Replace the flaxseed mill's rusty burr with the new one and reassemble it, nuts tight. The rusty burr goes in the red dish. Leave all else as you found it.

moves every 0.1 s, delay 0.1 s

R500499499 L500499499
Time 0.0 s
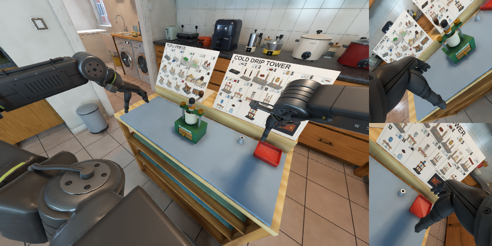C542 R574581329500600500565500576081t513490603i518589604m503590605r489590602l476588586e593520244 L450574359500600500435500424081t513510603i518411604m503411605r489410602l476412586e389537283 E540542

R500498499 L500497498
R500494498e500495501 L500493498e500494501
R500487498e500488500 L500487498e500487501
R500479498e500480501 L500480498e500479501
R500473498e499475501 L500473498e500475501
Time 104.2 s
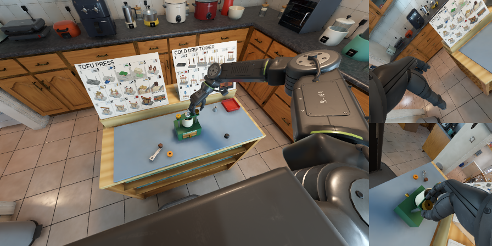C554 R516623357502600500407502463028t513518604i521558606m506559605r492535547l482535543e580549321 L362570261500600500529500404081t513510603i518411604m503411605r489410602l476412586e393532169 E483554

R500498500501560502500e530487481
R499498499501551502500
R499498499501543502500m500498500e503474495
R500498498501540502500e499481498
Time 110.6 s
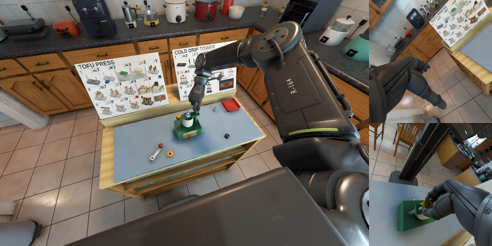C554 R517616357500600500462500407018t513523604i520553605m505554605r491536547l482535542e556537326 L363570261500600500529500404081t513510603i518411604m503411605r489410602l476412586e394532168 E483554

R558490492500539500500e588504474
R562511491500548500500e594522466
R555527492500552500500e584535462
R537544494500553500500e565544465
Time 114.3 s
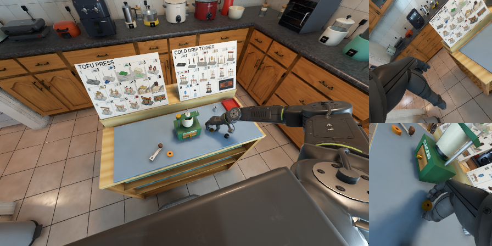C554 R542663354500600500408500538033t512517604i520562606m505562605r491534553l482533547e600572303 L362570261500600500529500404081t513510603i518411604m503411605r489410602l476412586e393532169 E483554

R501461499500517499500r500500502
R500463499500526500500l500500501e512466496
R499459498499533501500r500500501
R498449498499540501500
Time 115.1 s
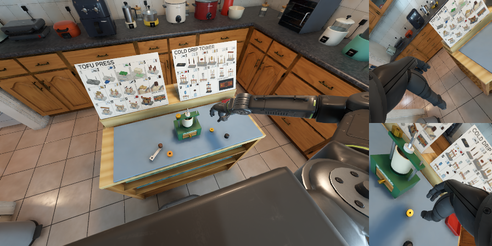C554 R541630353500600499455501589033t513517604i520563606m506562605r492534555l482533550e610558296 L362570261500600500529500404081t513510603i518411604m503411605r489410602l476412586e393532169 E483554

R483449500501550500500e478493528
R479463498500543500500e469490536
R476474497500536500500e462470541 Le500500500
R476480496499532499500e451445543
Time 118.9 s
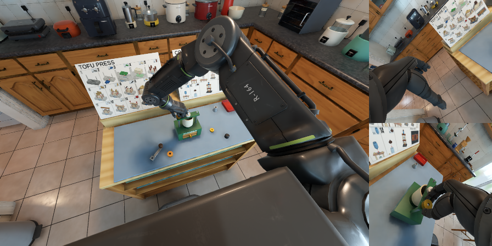C554 R492625350501600500598500521020t513522605i521554606m506555606r492534555l482533550e521533320 L363570261500600500529500404081t513510603i518411604m503411605r489410602l476412586e394532169 E483554

R501500499500472500500t501519494i498491496m499493496r500500497l500500498
R502500499500458500500t502525491i498487495m499490495l501500498e517487502
R502499499500448501500l501500498e533494509
R502499498500448501500i498487496m500490496r500500498l501501498e545504514
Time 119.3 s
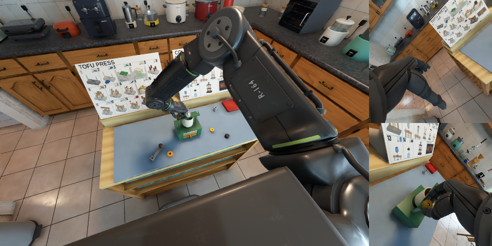C554 R492625350501600500585499553017t514523604i520553605m505554604r492534553l482533548e523530320 L363570261500600500529500404081t513510603i518411604m503411605r489410602l476412586e394532169 E483554

R502499499500462501500r500500498
R502499499t500523492r500500498l500500498
R501499499
R501499499500498500500t500523491r500500498l500500498
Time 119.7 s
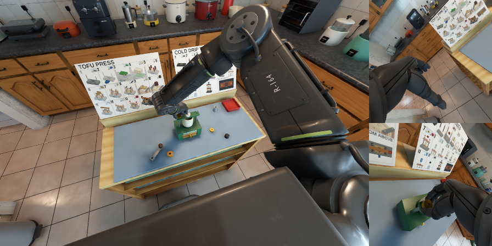C554 R492625350500600500557500582017t514523604i520553606m505553604r492534551l482534546e534530324 L363570261500600500529500404081t513510603i518411604m503411605r489410602l476412586e394532168 E483554

hold
hold
Rt500523491r500501498l500501498
hold
R502499499500496500500t500522492i498488496
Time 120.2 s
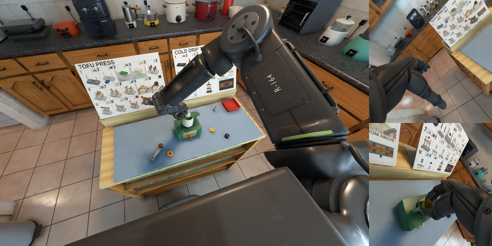C554 R492625350500600500556500583017t513524604i520553606m505554605r492535548l482534544e535530324 L363570261500600500529500404081t513510603i518411604m503411605r489410602l476412586e394532168 E483554

R502499499500477500500t499520493i498489496m500491497r500501499e521503504
R502499499500454500500t499519493m500492497e543506507
R502499498499436501500t499518494i498490497e571520509
R502499498499429501500e585533505
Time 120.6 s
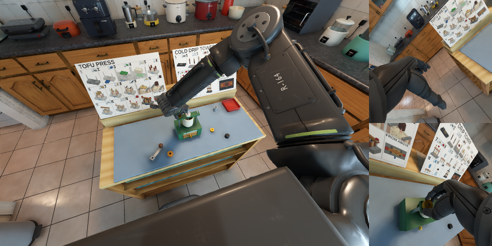C554 R492625350501600499529500596017t512523604i520553605m506554605r492536547l482535543e540531325 L363570261500600500529500404081t513510603i518411604m503411605r489410602l476412586e394533169 E483554

R502499498500427501500t501517495m499492497e589542498
R503499499501427501500i499490497e576537491
R503499499501428501500e558520488
R503500498500430501500t501516495e529495491
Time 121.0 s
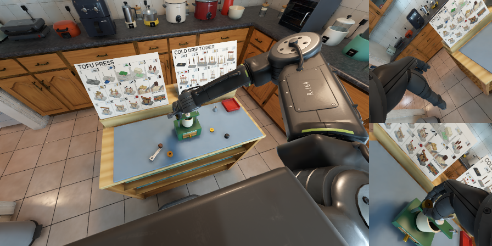C554 R491625349502600499449502586018t512524604i520553606m505555605r492536547l482535543e566541325 L363570261500600500529500404081t513510603i518411604m503411605r489410602l476412586e393532168 E483554

R502500499500441502500e503478496
R502499501500454503500t501514496e494479499
R502498502501464502500e502504500
R501499501500468502500
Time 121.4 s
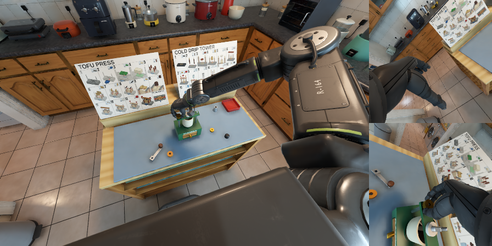C554 R492625349502600499407502536017t511524604i521553606m505555605r492536547l482535543e572538323 L363570261500600500529500404081t513510603i518411604m503411605r489410602l476412586e394532168 E483554

R502499501500464501500
R502499501499453501500
R502499500499441501500
R502499500499432501500
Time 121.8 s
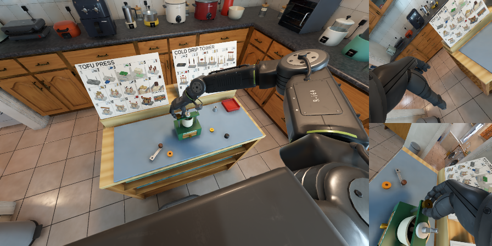C554 R492625350502600500400502492018t513524604i521553606m505554605r492536547l482535543e575549323 L363570261500600500529500404081t513510603i518411604m503411605r489410602l476412586e393533169 E483554

R501499500499430502500e453525511
R501499500498437501500
R501499499499445501500e446499510
R501499499499452500500e445482507
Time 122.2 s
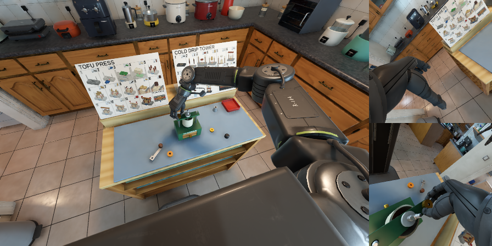C554 R492625350500600500433500425017t513524604i521553606m505554605r492536547l482535543e563559326 L363570261500600500529500404081t513510603i518411604m503411605r489410602l476412586e394532169 E483554

R501498499500466500500e456476505
R501498500
Rt500517495m500493498
hold
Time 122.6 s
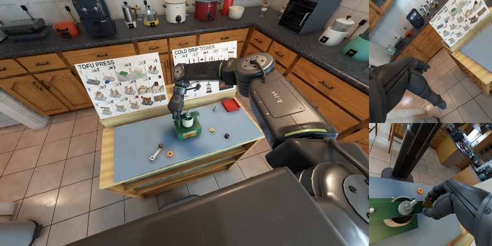C554 R492625350500600500465500406017t513523605i521552606m505554605r492536547l482535543e550554328 L363570261500600500529500404081t513510603i518411604m503411605r489410602l476412586e394533168 E483554

hold
hold
hold
R500499499t501513496i498493498m500494498
R499499499500503500500t500505499i499497499m500498499
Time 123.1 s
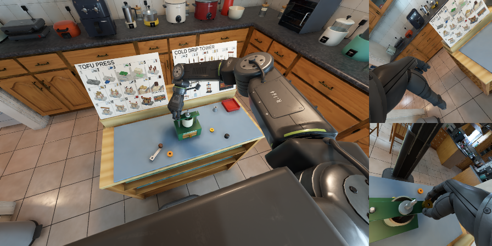C554 R492625350500600500465500406017t512523604i521552606m505554605r492536547l482535543e549553328 L363570261500600500529500404081t513510603i518411604m503411605r489410602l476412586e394533169 E483554

R499498499500509500500t500499500i500501500m500501500
R499497499500519500500i500501500
R500496499500536500500t500499500i500502500m500502500
R501495499500552500500t500498500i500502500m500503500
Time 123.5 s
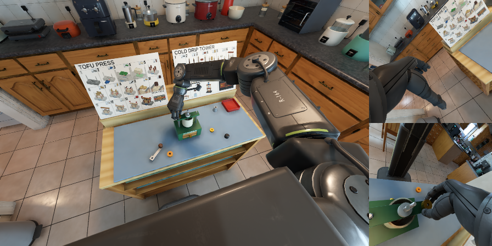C554 R492624350501600500453500412021t513521605i521554606m505555606r492536547l482535543e551553328 L363570261500600500529500404081t513510603i518411604m503411605r489410602l476412586e394533168 E483554

R502495499501563500500t500496500i500506500m500505500r500500501l500500501
R503496499501568501500i499506500r500500503l500500502e553485489
R502497499501567501500t500498500r500499503l500499503
R500498499500564502500t500501500i499501500r500499505l501498505e521465491
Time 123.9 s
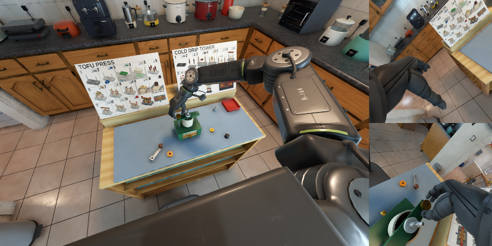C554 R492623350503600501407503463030t512517605i520560606m505560606r492535549l482535544e566549326 L363570261500600500529500404081t513510603i518411604m503411605r489410602l476412586e394532168 E483554

R499498498500552502500t500501500l500499503
R499499498500538503500l500500503
R501499498500526502500r500500502l500500501e475457497
R503499499500520500500l500500501e479472498
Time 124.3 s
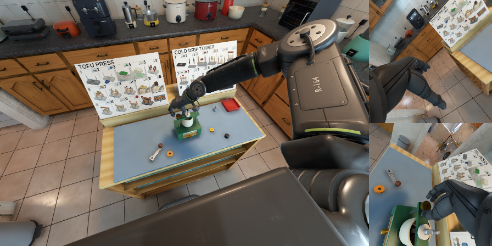C554 R491623350501600500402501520030t512518605i520560606m505560606r492534553l482533548e569536324 L363570261500600500529500404081t513510603i518411604m503411605r489410602l476412586e393533169 E483554

R503499499500518500500r500500502l500500501
R501499498500518500500e507506500
R501499499500519500500r500499501
R500499499500524500500e527536501
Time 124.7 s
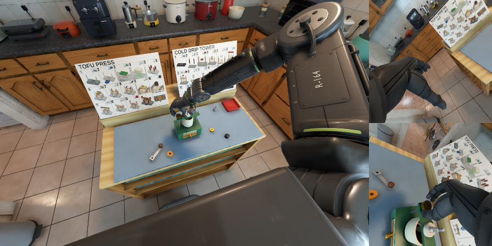C554 R492623349501600499408501540030t512518605i520560606m505560606r492534555l482533549e566529323 L363570261500600500529500404081t513510603i518411604m503411605r489410602l476412586e394533169 E483554

R501499500501538500500
R502499501501554500500
R502498502502565501500
R501498501502569501500e471521510
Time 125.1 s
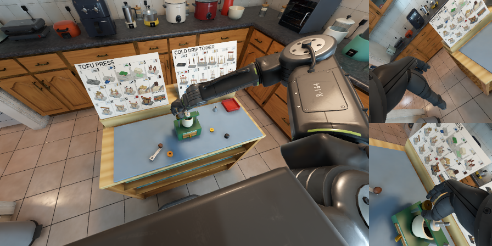C554 R492623349502600498436502576030t512518605i520560606m505560606r492533555l482533549e573542323 L362570261500600500529500404081t513510603i518411604m503411605r489410602l476412586e393533169 E483554

R500499500502570500500e449502512
R499500499501569499500e431480510
R500500499501569499500e423470505
R501499499501569498500e419464497
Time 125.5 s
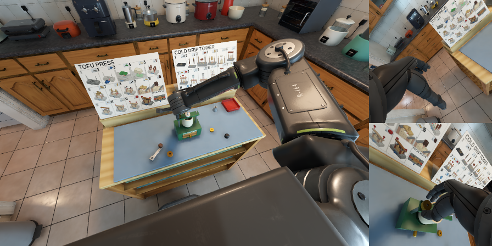C554 R491623350499600498510502600030t512518605i520560606m505560606r492533555l482533549e560545327 L363570261500600500529500404081t513510603i518411604m503411605r489410602l476412586e393532169 E483554

R502498499501570498500e421468490
R502499499501570498500e425475485
R501501499501570498500e431486482
R501502499500564499500e442493482
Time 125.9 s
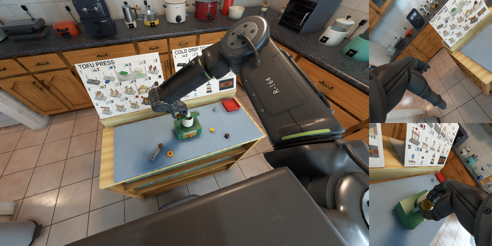C554 R492624350500600500578500562030t512518605i520560606m505560606r492533555l482533549e536535325 L363570261500600500529500404081t513510603i518411604m503411605r489410602l476412586e394533169 E483554

R500502499500544500500
hold
hold
hold
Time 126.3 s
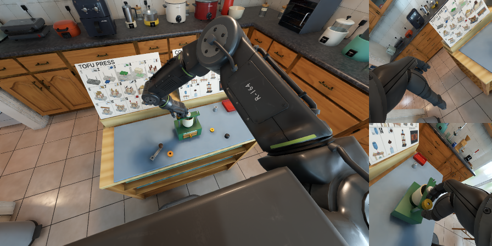C554 R492624350500600500598500519030t512518605i520560606m505560606r492533555l482533549e522533321 L363570261500600500529500404081t513510603i518411604m503411605r489410602l476412586e394532169 E483554

hold
R501500499t500503500i500496500m500498500
R502501500500499500500t500506500i500493500m500494500
Rt500506500i500492500
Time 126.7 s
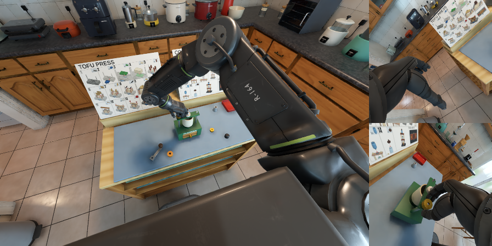C554 R492624350500600500598500519027t513519605i520559606m505560606r492533555l482533549e521533321 L363570261500600500529500404081t513510603i518411604m503411605r489410602l476412586e394532169 E483554

R502500500500498500500t500506500i500497499m500494500
R501499499500498500500t500501500i500497499m500499500
R501499499500497500500t501507498i499494498m500497498
R501500499500493500500t501512496i499491498m500495497r500500498l501500498
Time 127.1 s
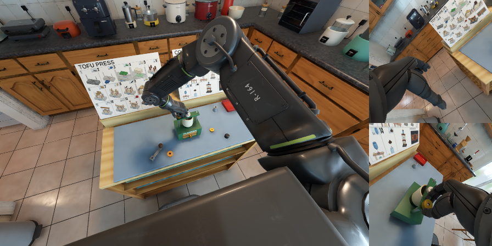C554 R492625350500600500598500521021t513522605i520555606m505556606r492533555l482533549e521533321 L363570261500600500529500404081t513510603i518411604m503411605r489410602l476412586e394532169 E483554

R501500499500485500500i499492498
R502499499500467500500r500500497
R502499499499450500500m500495498l500500498e523487504
R502499499499437500500t500512497i499493498m500494498r500500498e543496512
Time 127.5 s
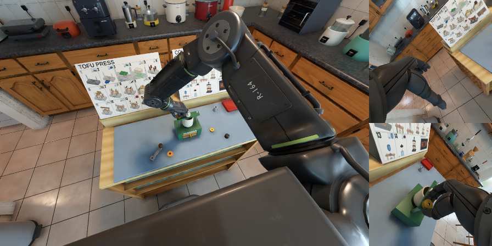C554 R492625350500600500591500543018t513523604i520554606m505555605r492533553l482533548e522531321 L363570261500600500529500404081t513510603i518411604m503411605r489410602l476412586e394532169 E483554

R501499499500432500500t500514496i499492498r500500498l500500498e556504515
R501499499500431501500t500515495m500494498r500500498e561505513
R501499498500430502500r500500498l500501498e572516511
R501499498499430501500r500500498e579525507
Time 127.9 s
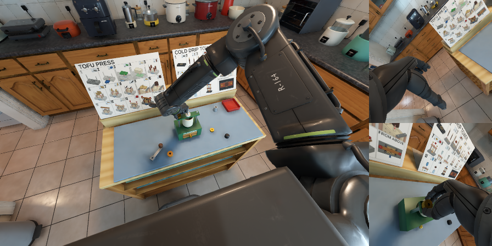C554 R492625350501600499535500594018t514523604i521553606m505554605r492533550l482533545e537530324 L363570261500600500529500404081t513510603i518411604m503411605r489410602l476412586e394532169 E483554

R501499498500430501500r500501498l500501498e585535502
R501499499500430501500e582539494
R502499499500431501500e566531490
R502499500500436502500e548520489
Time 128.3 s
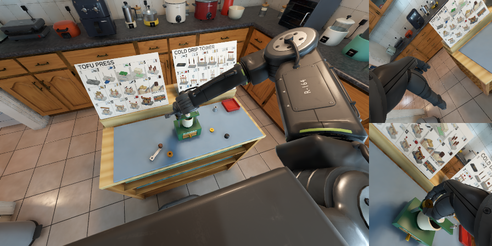C554 R491625349502600499457502590017t513524604i521553606m505556605r492534548l482535543e563539325 L363570261500600500529500404081t513510603i518411604m503411605r489410602l476412586e393532168 E483554

R502499499500441502500t500513496i498491497m500492497r499501499l500501499e522499493
R502499499500447502500e503484497
R501499501500455502500e497491500
R501498502500461502500e504515500
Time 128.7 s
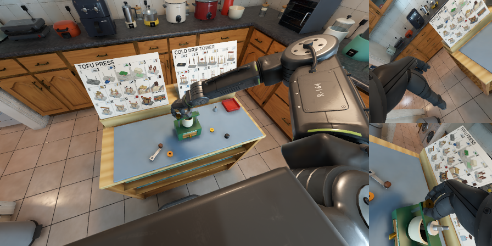C554 R492625349502600499409502542017t511525604i520553606m505556605r491535547l482535543e574542323 L363570261500600500529500404081t513510603i518411604m503411605r489410602l476412586e394533168 E483554

R501498501500463502500e512539499
R502499501500457501500t501515496i499492498m500494498r500501499
R502499500499447501500
R501499500499438501500
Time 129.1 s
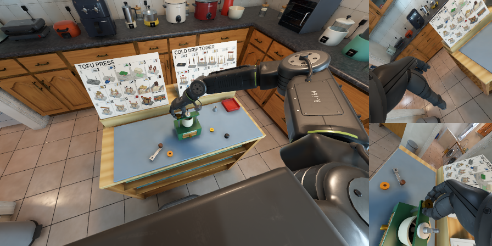C554 R492625350502600501400502497017t513524604i521553606m505555605r491535547l482536542e576550323 L363570261500600500529500404081t513510603i518411604m503411605r489410602l476412586e393533169 E483554

R500499499498432501500e458526510
R500499499498434501500
R500499499498441501500e445501510
R500499498499448501500e444486509
